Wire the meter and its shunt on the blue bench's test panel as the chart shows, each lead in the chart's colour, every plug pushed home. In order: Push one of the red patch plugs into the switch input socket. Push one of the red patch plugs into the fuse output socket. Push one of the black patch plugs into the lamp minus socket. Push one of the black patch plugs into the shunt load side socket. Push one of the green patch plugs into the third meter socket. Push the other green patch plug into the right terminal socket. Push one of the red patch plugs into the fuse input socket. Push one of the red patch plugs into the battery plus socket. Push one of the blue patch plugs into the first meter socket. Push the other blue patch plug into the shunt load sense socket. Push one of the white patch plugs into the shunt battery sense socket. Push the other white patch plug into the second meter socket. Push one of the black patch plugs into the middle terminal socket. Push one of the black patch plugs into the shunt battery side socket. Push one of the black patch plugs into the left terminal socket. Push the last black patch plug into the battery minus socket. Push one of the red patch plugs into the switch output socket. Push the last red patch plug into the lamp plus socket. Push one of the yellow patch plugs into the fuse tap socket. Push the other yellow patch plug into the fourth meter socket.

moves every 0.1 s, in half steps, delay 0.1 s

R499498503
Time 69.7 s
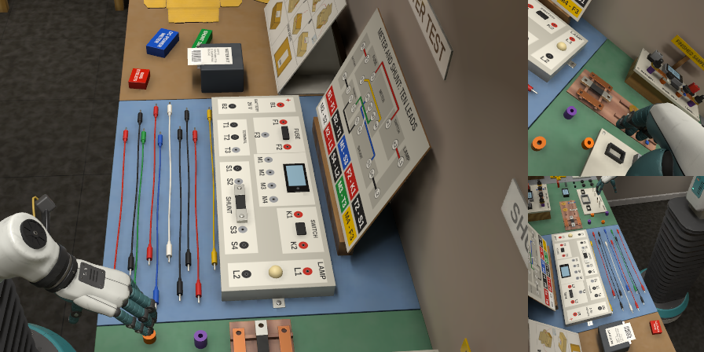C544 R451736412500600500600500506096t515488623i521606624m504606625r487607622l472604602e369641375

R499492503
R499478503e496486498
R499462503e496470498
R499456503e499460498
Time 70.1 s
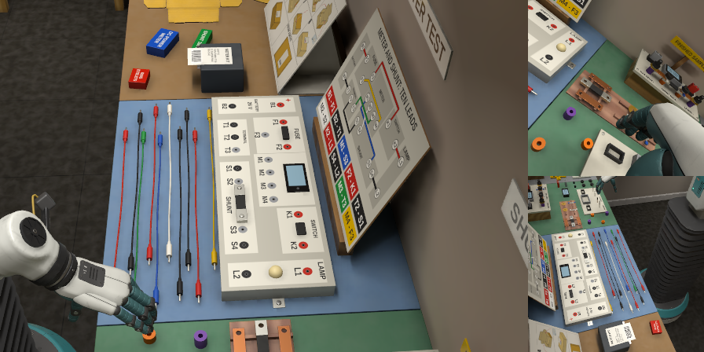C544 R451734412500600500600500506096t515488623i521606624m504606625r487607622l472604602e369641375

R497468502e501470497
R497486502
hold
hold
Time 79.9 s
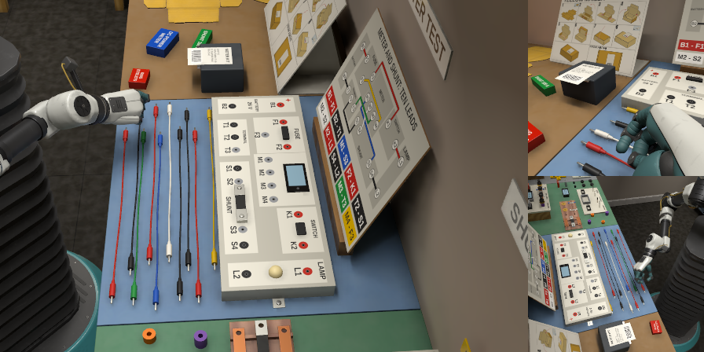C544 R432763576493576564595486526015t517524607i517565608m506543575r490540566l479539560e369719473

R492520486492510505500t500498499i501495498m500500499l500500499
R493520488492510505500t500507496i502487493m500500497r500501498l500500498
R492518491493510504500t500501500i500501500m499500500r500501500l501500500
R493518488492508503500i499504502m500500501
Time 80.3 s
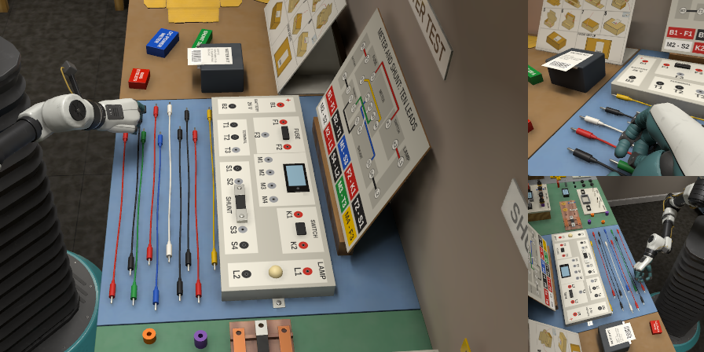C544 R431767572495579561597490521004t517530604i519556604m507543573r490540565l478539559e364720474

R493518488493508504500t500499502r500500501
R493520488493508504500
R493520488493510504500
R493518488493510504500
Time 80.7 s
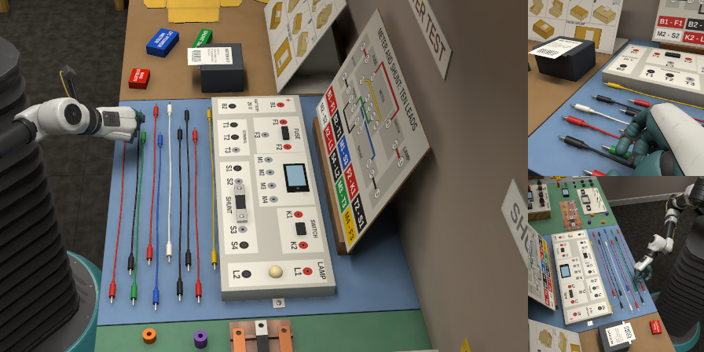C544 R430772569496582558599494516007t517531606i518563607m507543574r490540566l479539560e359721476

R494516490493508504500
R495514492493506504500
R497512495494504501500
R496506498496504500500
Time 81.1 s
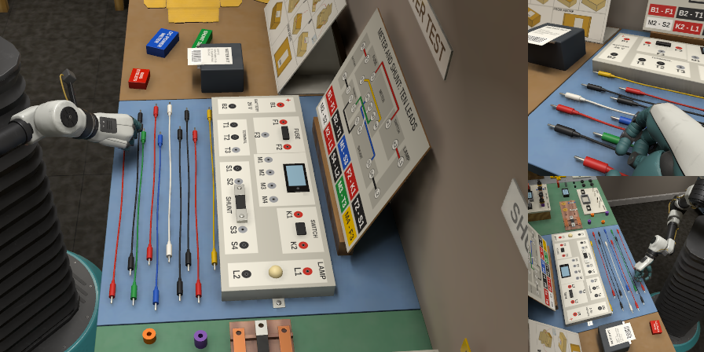C544 R429775566497584554599497510007t517531606i518563608m507543574r490540566l479539560e355722478

R498502501
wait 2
R499498503
hold
R499496506
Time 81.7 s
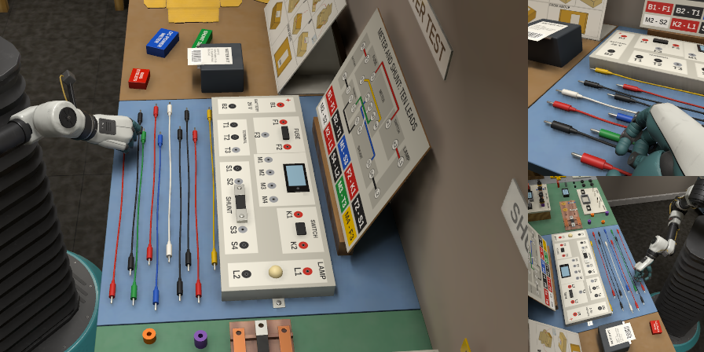C544 R429776566498585553600497509007t517531606i518563608m507543574r490540566l479539560e354723479

hold
hold
hold
R507514522501498502500
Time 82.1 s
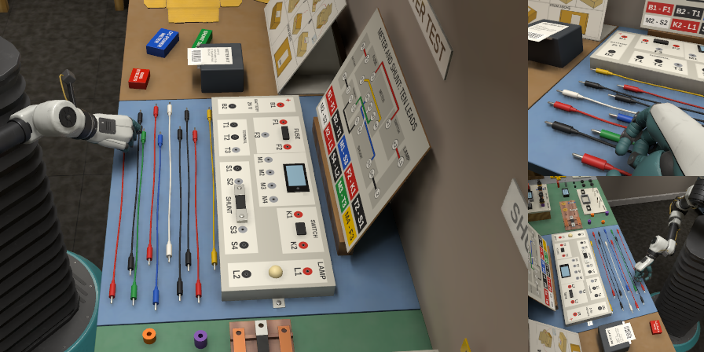C544 R429776566498585553600497509007t517531606i518563608m507543574r490540566l479539560e353723479

R512528538
R510534539
R503528524500500500500
R496522509
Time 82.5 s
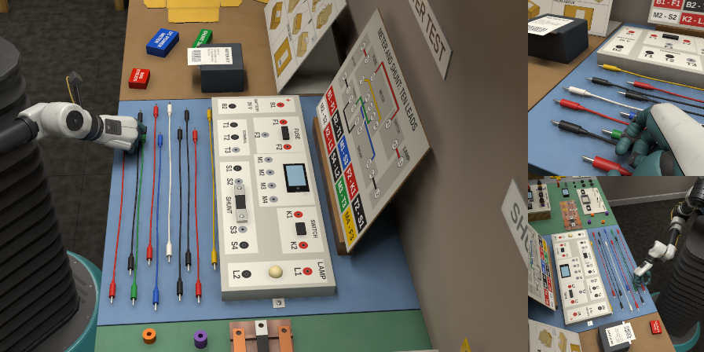C544 R430781572497584554599498510007t517531606i518563608m507543574r490540566l479539560e352729486

R492516503
R494508501
hold
Rt500498501
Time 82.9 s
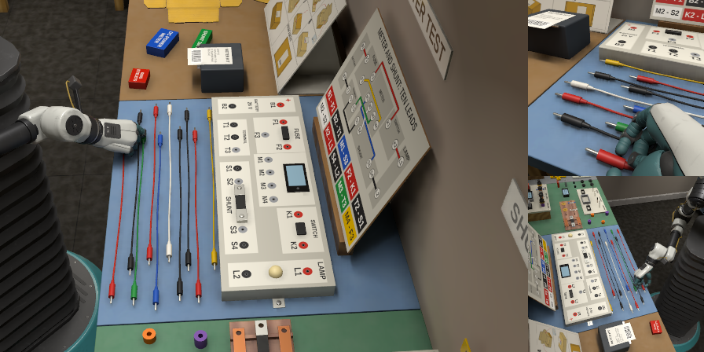C544 R429784572497584554599497510006t518532605i518563608m507543574r490540566l479539560e350730489

hold
hold
Rt500497502i500501500
hold
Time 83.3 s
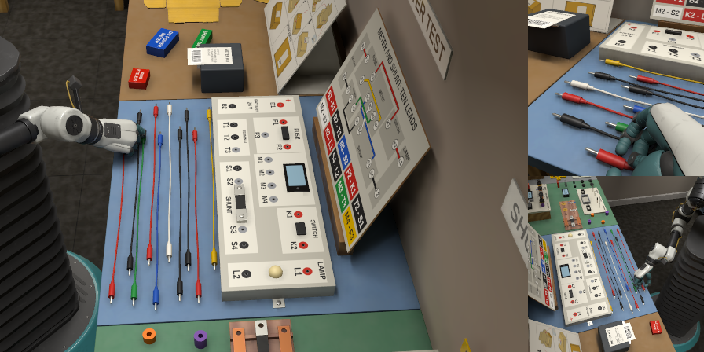C544 R429784572497584554599497510006t518532605i518563608m507543574r490540566l479539560e350730489

Rt499502502i500496501
Rt499503501i500496500
Ri501495500
R499504503t500503500i501494499
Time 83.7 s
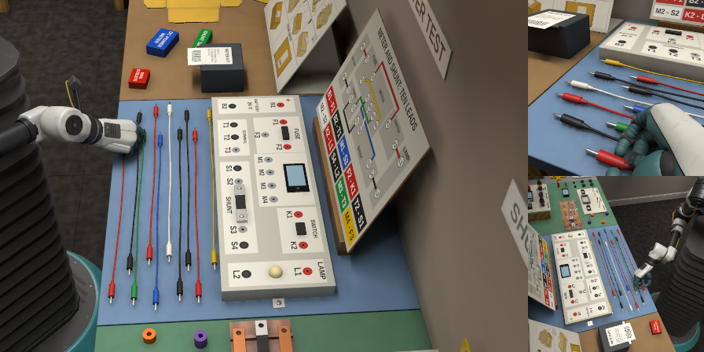C544 R429783572497584554599497510004t518533606i518561608m507543574r490540566l479539560e350730489

Ri501495500
Ri500499500
Rt499502499i500497498l500500499
Rt500506497i501493496m500500497r500500497l500500497
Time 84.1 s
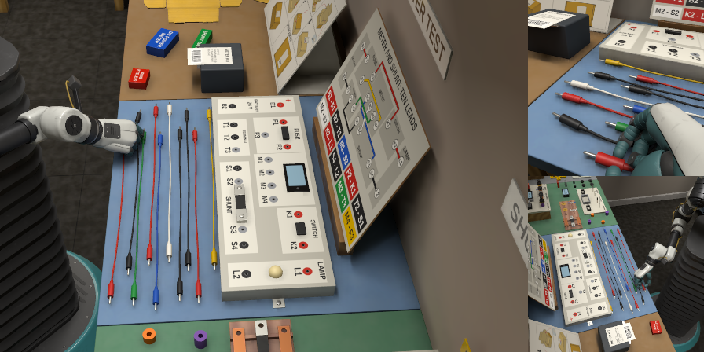C544 R429784572497584554599497510002t519534606i519558608m507543574r490540566l479539560e350730489

Rt500509496i502490495
Rm500500497r500500497
Rm500500497r500500497l501501497
R499494503t500509496m500500497
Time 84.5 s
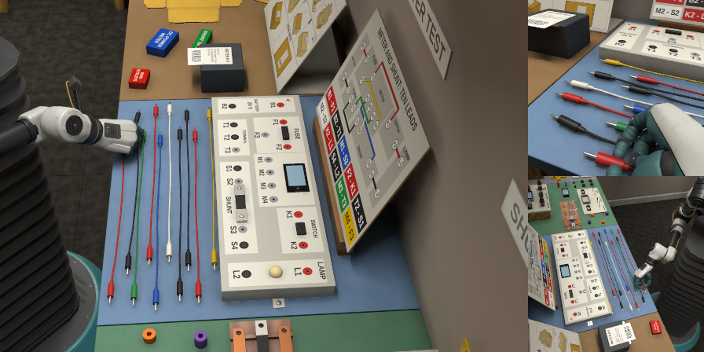C544 R429784572497584554599497510000t519535606i519556607m507543571r490540563l479539557e350730489

R499486503i501491495m500500497r500500497
R499476503t500508497i501492496m500500497r500501497l500500498
R499470503t500505498i500495498m500500497l500500498
R499470503t500504498m500500497r500501497l500500498
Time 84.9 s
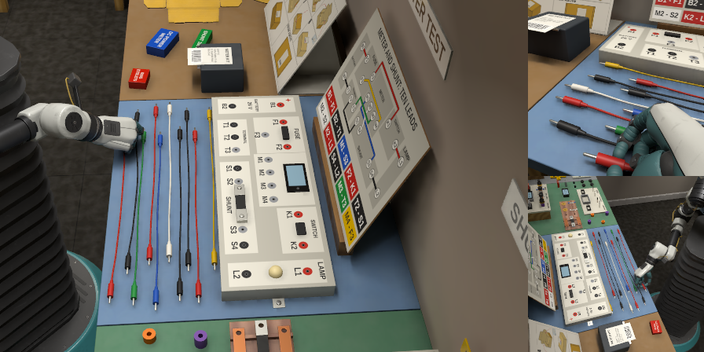C544 R429781572497584554599498510000t518535606i519556608m507544567r490541559l479540554e350729488

R499472503m500500497l500501498
R499480503m500501498r500501498
hold
hold
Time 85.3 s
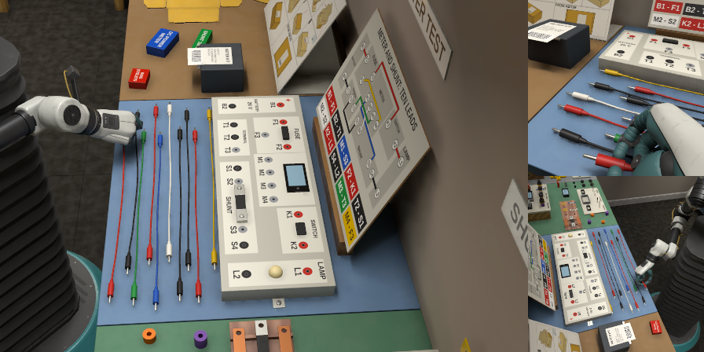C544 R429777572497584554599498510001t517535606i519556608m507544564r490542557l478541552e351728487

hold
hold
hold
R521486496492500498500
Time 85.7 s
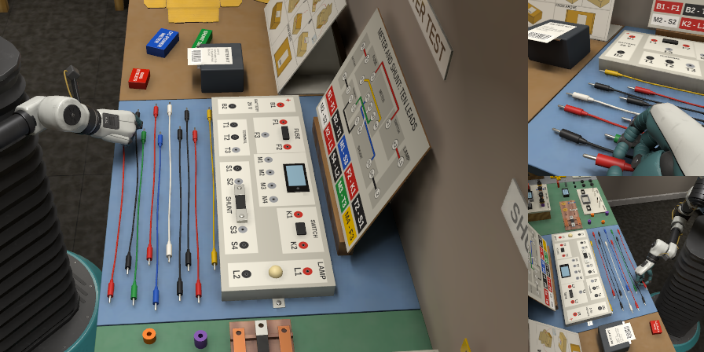C544 R429777572497584554599498510001t517535606i519556608m507544564r490542556l478541551e351728487

R546474490483502496500t501507497i501493496
R574460482474504495500t501508496i502492495r499501500
R590454475466506495500t501509496
R600452471462506493500t501510495i502491495m500501499l500501500
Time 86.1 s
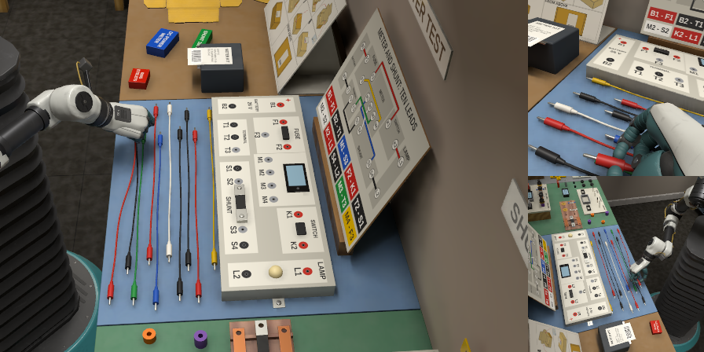C544 R439772569499590543600497509000t517535606i519556608m507544564r490542556l478541551e363728483

R603456469461506494500t502512494i502489494r500501499
R605464465459508495500t502514493i502487493
R606470462459508495500t502515492i502486491
R606474458462508495500t503517490i502484489
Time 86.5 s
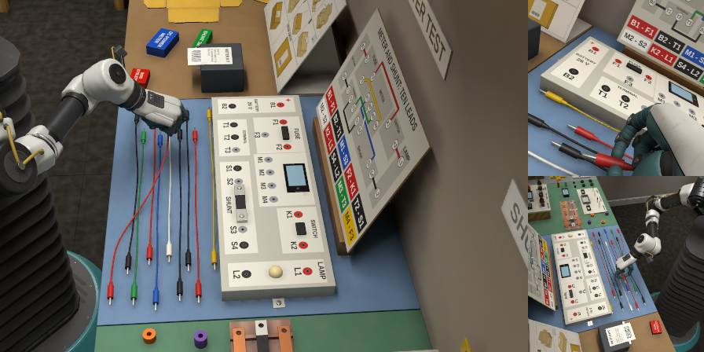C544 R460765560504598519600495505000t517535606i519556608m507545563r490543556l478542551e394720478

R603476457465506496500t503519489i504483489
R602476453467506497500
R600476449469506496500
R597476444469506496500i504483488
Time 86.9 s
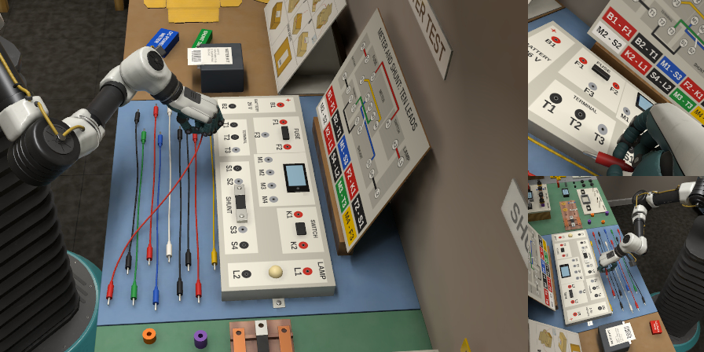C544 R481760550507600495600493503000t518536606i519556608m507545563r490543556l478542551e414709480

R594478439470504497500
R591478434471504499500
R589478431474504500500
R586480426474504500500
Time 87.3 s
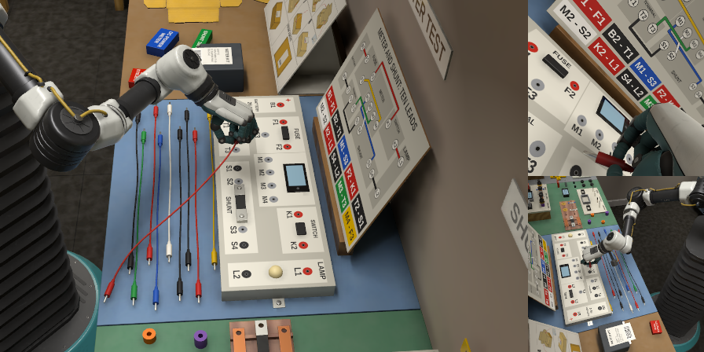C544 R500757537507597476600493501000t518536606i519556608m507545563r490543556l478542551e423703482

R582484423477502500500
R580492420479502501500
R578498416481502500500
R571512413484500501500
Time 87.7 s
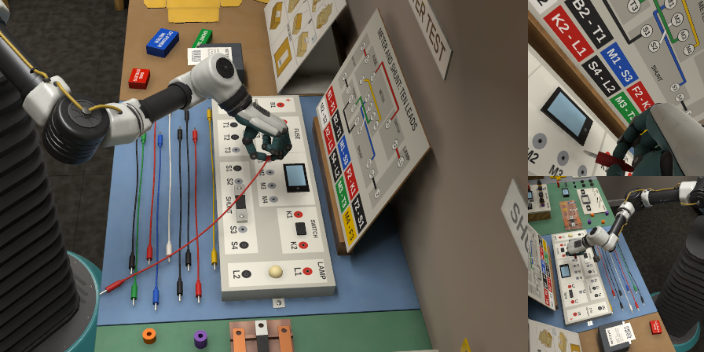C544 R517754521505592461600494500000t518536606i519556608m507545563r490543556l478542551e428701486

R564524413485498498500
R554534420486498497500
R539540431487496498500
R524536452490496499500
